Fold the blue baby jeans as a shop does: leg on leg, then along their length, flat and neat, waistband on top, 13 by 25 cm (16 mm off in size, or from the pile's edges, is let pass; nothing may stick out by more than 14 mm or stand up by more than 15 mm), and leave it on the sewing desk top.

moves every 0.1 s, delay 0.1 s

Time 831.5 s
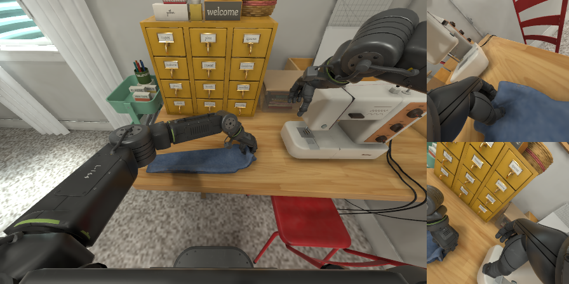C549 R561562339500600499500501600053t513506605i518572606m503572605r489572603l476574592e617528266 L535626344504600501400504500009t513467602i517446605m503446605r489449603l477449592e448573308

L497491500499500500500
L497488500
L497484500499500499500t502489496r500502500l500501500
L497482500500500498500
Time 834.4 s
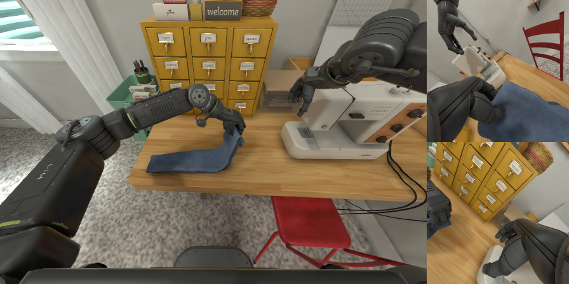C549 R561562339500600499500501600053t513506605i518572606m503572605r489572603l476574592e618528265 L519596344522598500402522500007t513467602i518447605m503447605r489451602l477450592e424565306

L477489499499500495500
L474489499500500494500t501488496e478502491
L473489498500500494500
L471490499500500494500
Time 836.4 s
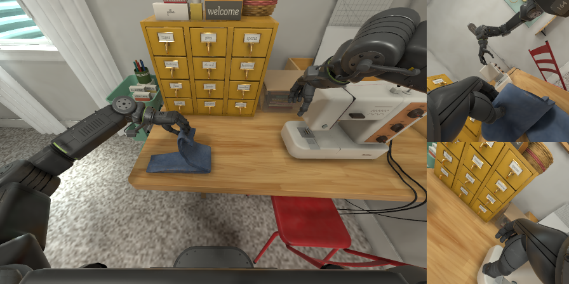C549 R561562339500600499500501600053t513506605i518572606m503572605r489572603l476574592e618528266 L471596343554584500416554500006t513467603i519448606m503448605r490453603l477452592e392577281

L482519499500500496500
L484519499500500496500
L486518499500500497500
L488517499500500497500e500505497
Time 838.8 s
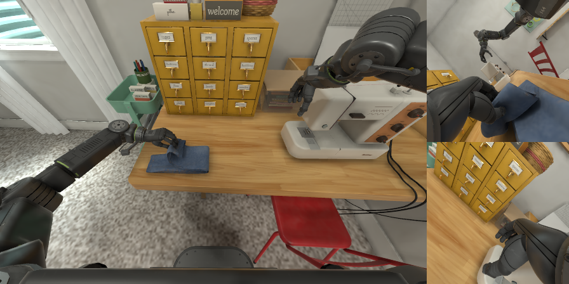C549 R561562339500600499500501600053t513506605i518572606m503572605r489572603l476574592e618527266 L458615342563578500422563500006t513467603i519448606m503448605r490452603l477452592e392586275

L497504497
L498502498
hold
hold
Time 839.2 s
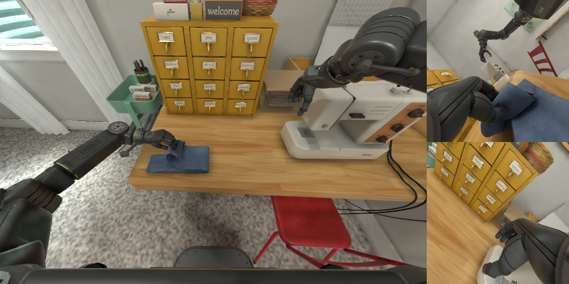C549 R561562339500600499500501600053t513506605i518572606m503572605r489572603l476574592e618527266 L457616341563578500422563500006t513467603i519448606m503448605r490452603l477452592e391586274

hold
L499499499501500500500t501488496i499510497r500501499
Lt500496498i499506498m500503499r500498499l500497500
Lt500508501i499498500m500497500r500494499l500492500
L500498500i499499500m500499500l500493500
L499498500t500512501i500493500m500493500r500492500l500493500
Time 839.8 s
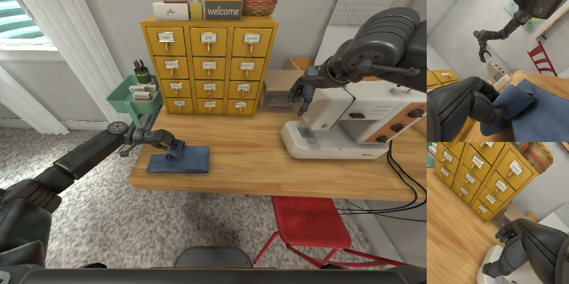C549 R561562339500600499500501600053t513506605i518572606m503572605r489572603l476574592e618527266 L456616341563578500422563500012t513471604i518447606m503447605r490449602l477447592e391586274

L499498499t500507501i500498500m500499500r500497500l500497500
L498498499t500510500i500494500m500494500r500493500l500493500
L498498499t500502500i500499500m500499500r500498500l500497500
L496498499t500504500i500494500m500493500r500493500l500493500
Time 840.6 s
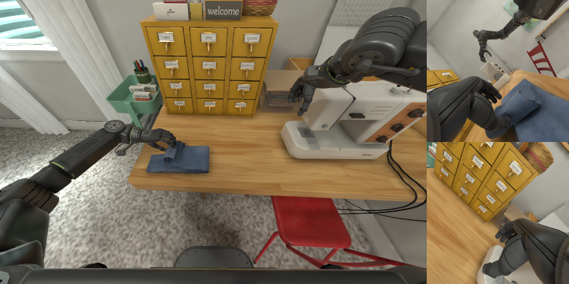C549 R561562339500600499500501600053t513506605i518572606m503572605r489572603l476574592e618528266 L454615342562579500421562500038t512486605i518436606m503436606r490436602l477434592e390585274

L485496499500500505500
L483496499500500506500
L482494499500500506500
L481492500500500506500
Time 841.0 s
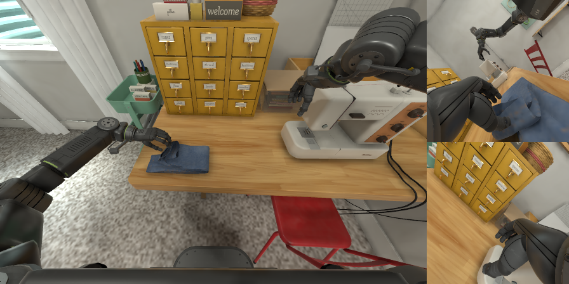C549 R561562339500600499500501600053t513506605i518572606m503572605r489572603l476574592e618527266 L448614341557582500418557500038t513486605i518435606m503435606r490435602l477434592e389583273

L481490499500500506500e494487500
L481488499500501506500e494485499
L483485498501500507500
L484482498500500508500
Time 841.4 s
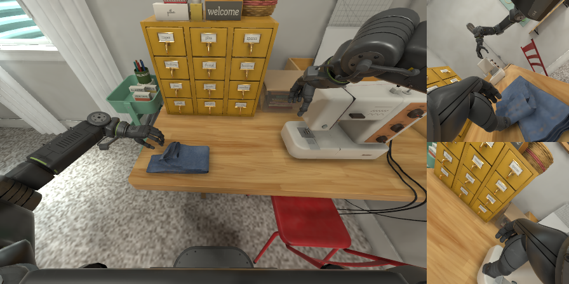C549 R561562339500600499500501600053t513506605i518572606m503572605r489572603l476574592e618528266 L441611342550586500414550500038t513486605i518435606m503435606r490435602l477434592e386579272

L486478497500500509500
L488475498500500509500
L491474498500500508500
L494481498500500505500
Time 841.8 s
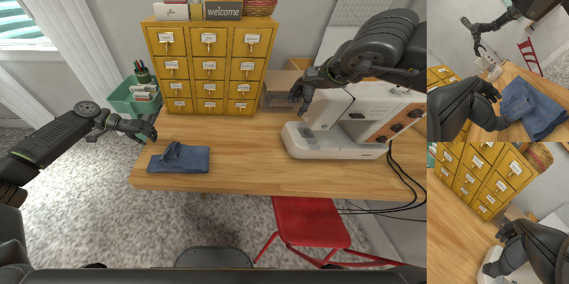C549 R561562339500600499500501600053t513506605i518572606m503572605r489572603l476574592e618528266 L436604341541591500409541500038t513486605i518435606m503435606r490435602l477434592e384573271

hold
hold
hold
R493502498t500502500i500499500m500499500r500499500l500499500e496494503 L504500499500500501500t500497500i500504500m500503500r500503500
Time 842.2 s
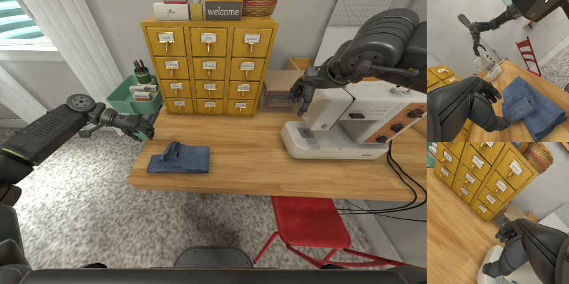C549 R561562339500600499500501600053t513506605i518572606m503572605r489572603l476574592e618528266 L434600341538593500407538500038t513486605i518435606m503435606r490435602l477434592e383571271

R486506496t500504500i500498500r500497500l500496500e493489505 L509499499500500502500t500494499i500504499m500502499r500505500l500505499
R479508495t500501500i500499500m500498500r500498500l500499500e490487508 L512499499500500503500t500496500m500502500r500502500l500500499
R476510494t500503500i500499500r500496500l500496500 L514500499500500503500t500495500i500505500m500505500r500505500l500503500
R472512494t501513498i500493499m500495499 L515500499500500503500l500504500
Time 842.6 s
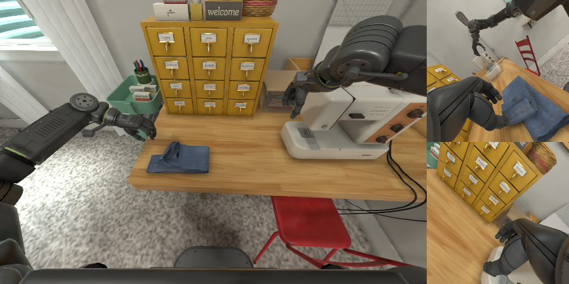C549 R556564338500600499500501600049t513509605i518571606m503570605r489570603l476572592e616525267 L437600341535594500406535500030t513481604i518439605m503438605r490439602l477436591e383571272

R470513493t500504500i500496500m500495500r500496500 L516500499500500504500t500496500i500504500m500505500r500505500
R468515493t500502500i500496500r500497500l500498499 L518500499500500504500t500498500i500501500m500501500l500505500
R466517493t500503500i500497500m500498500r500496500l500496499 L519500499500500505500t500493498i500504499m500502499r500504500l500506500
R464518493t500501500i500498500m500498500r500498500l500500499 L520501499501500505500t500496500i500504500m500505500l500504500
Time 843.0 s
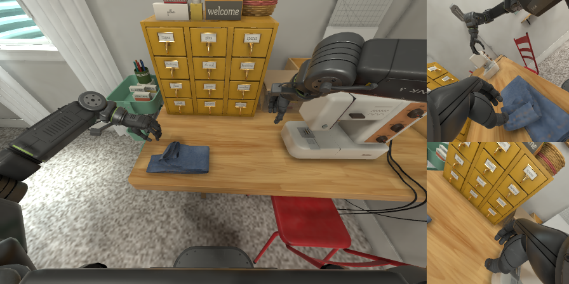C549 R545569336500600499500501600038t513515605i518566605m503566605r489566603l477567592e611522273 L443600341531595500405531500022t513478604i518443605m503442605r490444602l477441592e384571273

R463520493t500503500i500498500r500495500l500496500e475491525 L520501499501500505500t500496499i500502499m500502499l500503500
R462521493t500512497i500493499m500495499 L521502499500500505500t500502501i500500501m500501500r500501500
R461523493t499503500i500495500m500496500r500495500l500494500 L522502498500500505500t500499500i500501500m500501500
R461524493t499501500i500496500m500496500l500496500 L523502498500500505500t501493498i500505499m500503500
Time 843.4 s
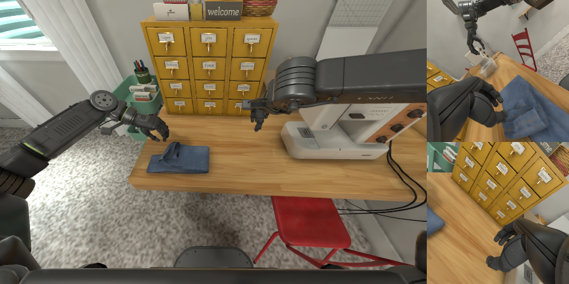C549 R531577334500600499500501600026t513523603i518560605m503562605r489561603l477563592e603519281 L450601341525597500403525500016t513474604i518446605m503445605r490447602l477445592e386571276

R460524493t500497501i500501500m500501500r500498500e463499528 L523503499500500505500t500499500i500501500m500499500
R459525493t501506499i500497499m500499500e457493525 L524504499500500505500t500495499i500503500m500501500e509498513
R459526493t500500501i500499500m500498500e453493523 L525505499500500505500t499504501i500498500m500499500
R460527493t500502500i500498500m500499500e454499523 L525507498501500504500t500499500i500501500m500502500
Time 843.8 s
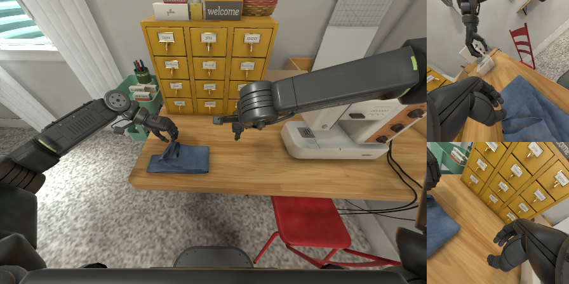C549 R517586331500600499500501600023t513524604i517558605m503560605r489559603l477560591e589517291 L458603341518598500402518500010t513470603i518449605m503446605r490447602l477445592e389571280

R461527494t500508498i500495500m500497500 L524509498501500504500t500504501i500498500m500501500
R464528495t500500499i500501500m500500501 L521510499501500504500
R467528495t500496501i500501501m500499501 L517511499500500505500
R471529495 L512511499
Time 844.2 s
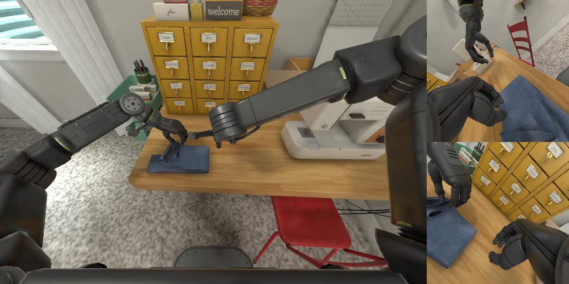C549 R503596330501600499500501600018t513526603i517556605m503558605r489559603l477560591e573518299 L466607341513599500401513500013t513473604i518448605m503447605r490447602l477445592e393571284

R475528496i500501500 L508512498500500502500
R479528497 L506514498500500501500
R483528497 L505516499500500501500
R486528498 L504516499
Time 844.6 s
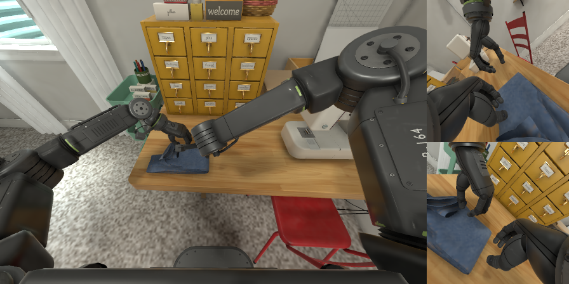C549 R494606329500600499500501600024t513521605i518558605m503558606r489559603l477560591e562525305 L469611340510599500401510500014t513474604i518447605m503447605r490447602l477445592e395573286

R489527498 L503516499501500501500
R491525498 L502515499
R493522498 L502513499500500501500
R496514499 L501508499
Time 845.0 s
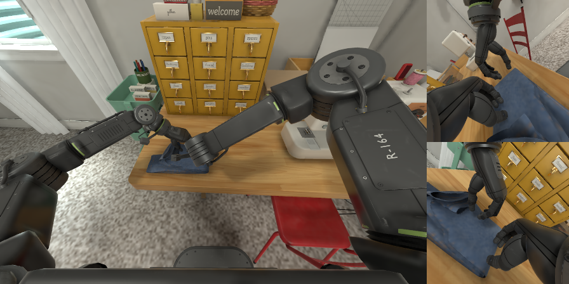C549 R489616328500600499500501600024t513521605i518558605m503558606r489559603l477560591e555532307 L470617340509600500400509500014t513474604i518447605m503447605r490447602l477445592e396575286

R499507499501500500500
hold
hold
R501499499
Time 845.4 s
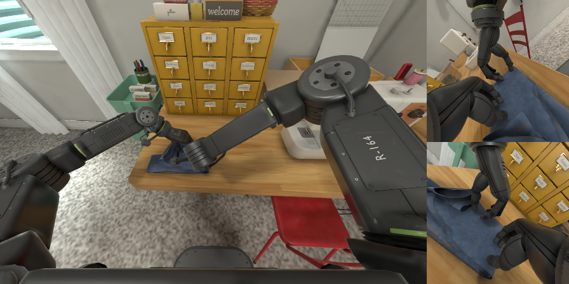C549 R489619328500600500500500600024t513521605i518558605m503558606r489559603l477560591e553535308 L470619340509600500400509500014t513474604i518447605m503447605r490447602l477445592e397576286

hold
hold
R502499499
hold
R502499499
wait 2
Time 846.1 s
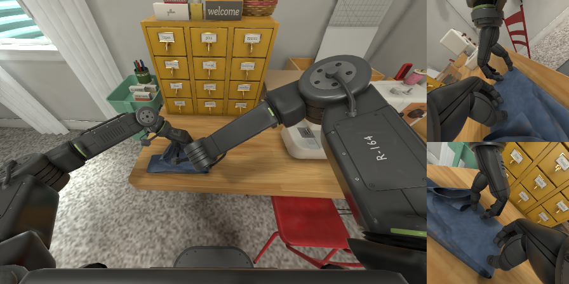C549 R489619328500600500500500600024t513521605i518558605m503558606r489559603l477560591e553535308 L470619340509600500400509500014t513474604i518447605m503447605r490447602l477445592e397576286

R501501500
R501503500
R501506499
R501507499
R501507499
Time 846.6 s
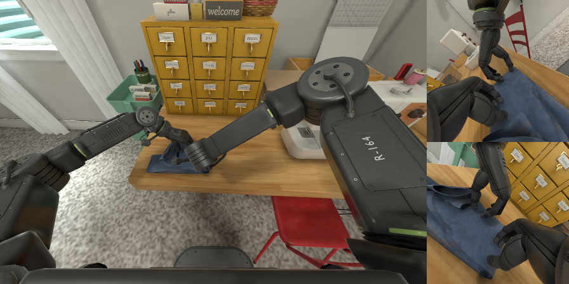C549 R489620328500600500500500600024t513521605i518558605m503558606r489559603l477560591e553536308 L470619340509600500400509500014t513474604i518447605m503447605r490447602l477445592e397576286

R501506499
R501505499
R501504499m500500499
R501503499
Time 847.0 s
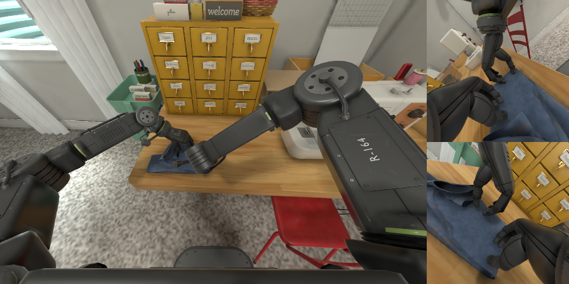C549 R489623328500600500500500600024t513521605i518558605m503558606r489559603l477560591e553537309 L470619340509600500400509500014t513474604i518447605m503447605r490447602l477445592e397576286

hold
hold
hold
R500501499r500500499
hold
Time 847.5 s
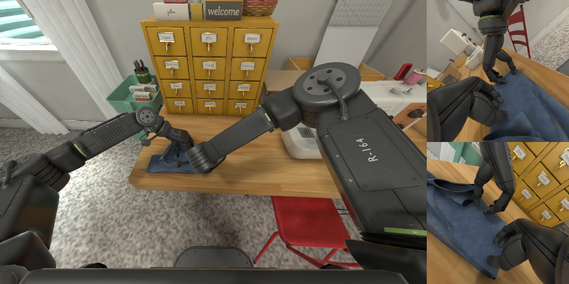C549 R489623328500600500500500600024t513521605i518558605m503558605r489558602l477560591e552538309 L470619340509600500400509500014t513474604i518447605m503447605r490447602l477445592e397576286

hold
Rt500500499m500500501
hold
Rr500500501
hold
Rm500499500r500499500l500498500
R501500499t500504500i500498500m500498500r500494500l500494500 L501502499
Rt501507499i500496499m500497499 L501505500
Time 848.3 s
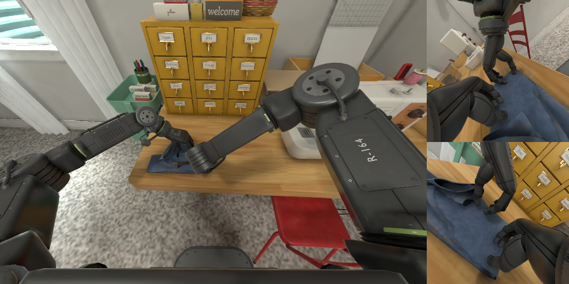C549 R489624328500600500500500600024t513521604i518558605m503557605r490558602l477559591e552538309 L470619340509600500400509500014t513474604i518447605m503447605r490447602l477445592e397576286

R501501499 L501508500
Rr500497500l500498500 L500509499
Rt500500501 L499508499
Rt500498501i500501501m500499500l500499500 L496506499501500499500
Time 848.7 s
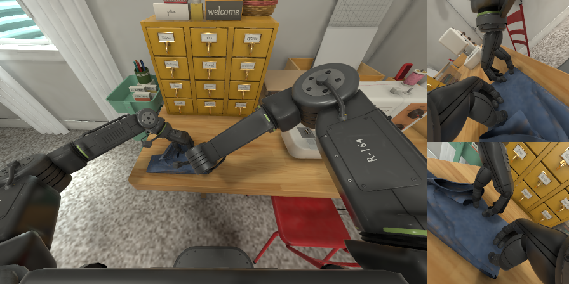C549 R489624328500600500500500600015t513527603i517554604m503555605r489552602l477554591e552538309 L470621341509600500400509500014t513474604i518447605m503447605r490447602l477445592e397577286

R501501499r500499500l500499500 L494503499501500498500
Rr500498500l500498500 L491501499
Rm500498500 L490500499
Rt499498500 L489500500
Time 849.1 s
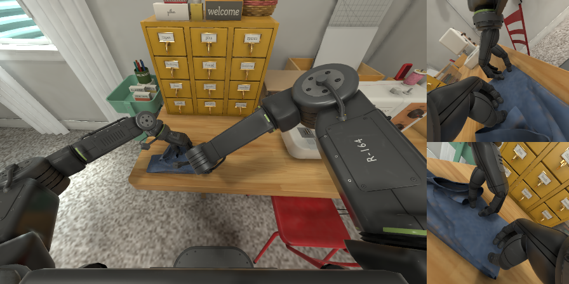C549 R489624328500600500500500600017t513526604i517555605m503555605r489551602l476552591e552538309 L468623341510599501401510500014t513474604i518447605m503447605r490447602l477445592e396578284

L488499500t499501500
R501501499 L488498499
Rm500499500 L489496499
L489495499500500502500
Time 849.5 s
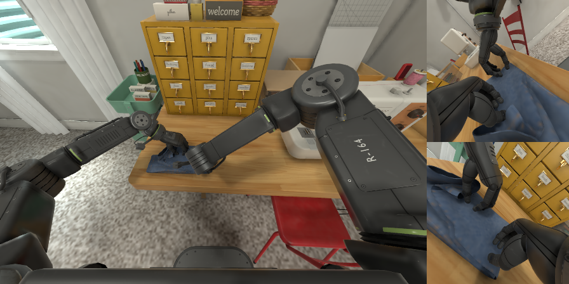C549 R489624328500600500500500600017t513525604i517555605m503554605r489550602l476551591e552538309 L463623341511599500401511500013t513473604i518447605m503447605r490447602l477445592e394578282

L490493499500500503500t500501501
L492490499500500503500t500501501
R501501499 L493488499500500503500e497490501
L493488500500500503500
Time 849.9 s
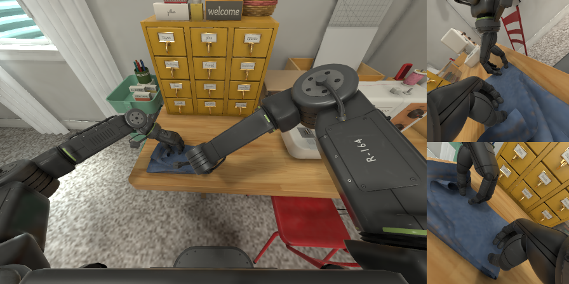C549 R489624328500600500500500600017t513525604i517555605m503554605r489550602l476551591e552538309 L459621341508600501400508500015t512474605i518447605m503447605r490447602l477445592e393576281

L492489500500500503500
L492490499500500503500
L492491499500500503500
L491492499500500503500
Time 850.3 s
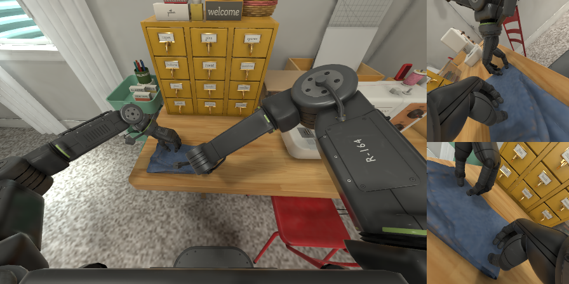C549 R489624328500600500500500600017t513525604i517554605m503554605r489550602l476551591e552539309 L456617341505600501400505500015t512475605i518447605m503447605r490447602l477445592e391573281

L492494499
hold
hold
hold
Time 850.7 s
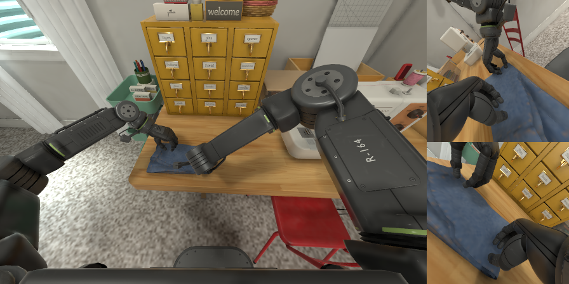C549 R489624328500600500500500600017t513525604i517554605m503554605r489550602l476551591e552539309 L453615341502600501400502500015t512475605i518447605m503447605r490447602l477445592e390572281

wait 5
R501495499
R501490499
R501484499500500501500
R502482499
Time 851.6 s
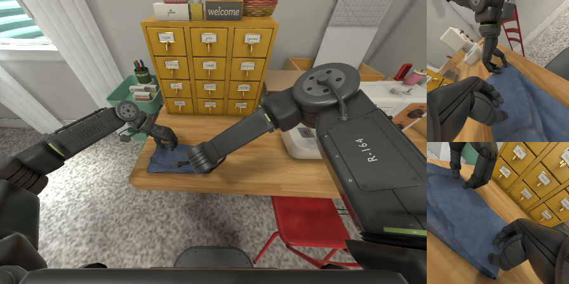C549 R489623328500600500500500600017t513524604i517555605m503554605r489550602l476551591e553538309 L453615341502600500400502500015t512475605i518447605m503447605r490447602l477445592e390572280

R505480499
R508479500
R513478500t500498500i500501500m500502500r500502500l500502500
R518478501i500502500m500503500r500506500l500506500
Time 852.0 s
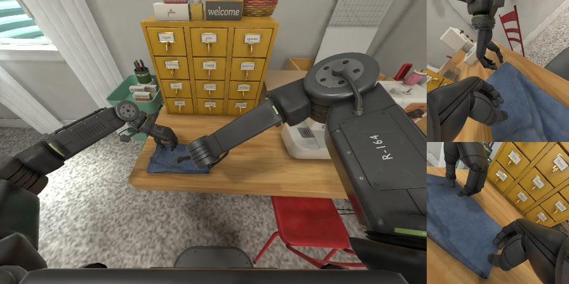C549 R490616328500600500500500600018t513524604i517555605m503554605r489550602l476551591e556533308 L453615341502600500400502500015t512475605i518447605m503447605r490447602l477445592e390572280

R523478501t500492500i500508500m500509500r500512500l500512501
R527479501t500497500i500503500m500504500r500508500l500508500
R528481501t500493500i500507500m500507500r500509500l501509500
R527483501t500498500i500502500m500502500r500504500l501504499
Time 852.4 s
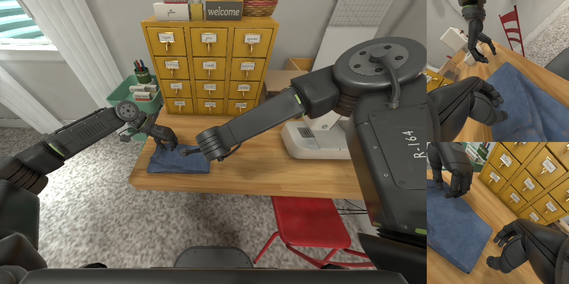C549 R498609329499600500500500600029t512518604i518561605m503560605r489559602l476561592e564527305 L453615341502600500400502500015t512475605i518447605m503447605r490447602l477445592e390572280

R527485501t500492500i500507500m500508500r500508500l500508500
R527486502t500498500i500502500m500502500r500502500l500502500
R528487501t500493500i500507500m500507500r500507500l500506500
R528488502t500498500i500502500m500502500r500502500l500501500
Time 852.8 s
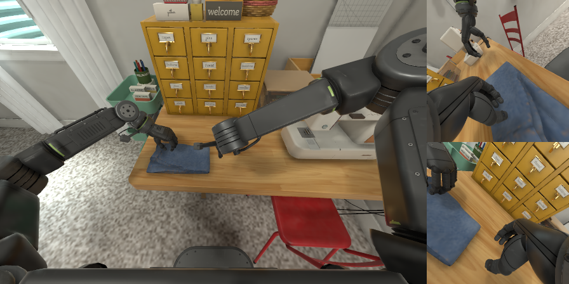C549 R507603330499600500500500600040t512513604i518566605m503566605r489566602l477568592e575524301 L453615341502600500400502500015t512475605i518447605m503447605r490447602l477445592e390572280

R527490501t500493500i500507500m500507500r500507500l500507500e525493486
R525491501t500498500i500501500m500502500r500501500l500502500
R523493501t500493500i500506500m500506500r500506500l501504500 L501499499
R522494501t500498500i500501500m500501500r500502500l501500500
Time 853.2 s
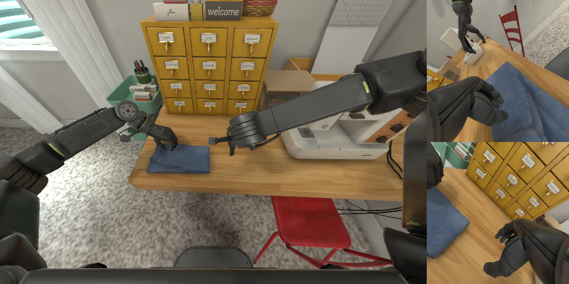C549 R516599330499600500500500600050t512508604i518571605m503571605r489571603l477575592e584521296 L453615341502600500400502500015t512475605i518447605m503447605r490447602l477445592e390572280

R520496501t500493500i500507500m500506500r500507500l500506498
R518497500t500492500i500508500m500508500r500508500l499508497
R512498500
Ri500504500
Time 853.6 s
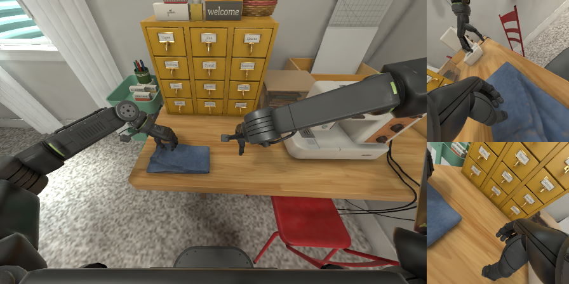C549 R524598331499600500500500600063t512502604i518578606m503577605r489578603l477578591e591521292 L453615341502600500400502500015t512475605i518447605m503447605r490447602l477445592e390572281

hold
hold
hold
L500499502t500502499i500498500m500497500r500498500l500497500
L500499505500500501500
